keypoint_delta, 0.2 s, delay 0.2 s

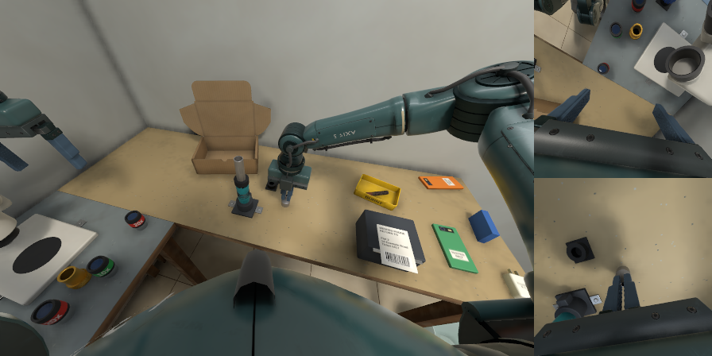R 61 441 351, 0 100 0, 95 0 -31, 6. L -449 239 276, 0 100 0, -100 0 -5, 110. Base. Head -3 46. Camera 482, 0 72 70, 100 0 0

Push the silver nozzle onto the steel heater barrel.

R500462500505499498494499501 L500500500 B500500500
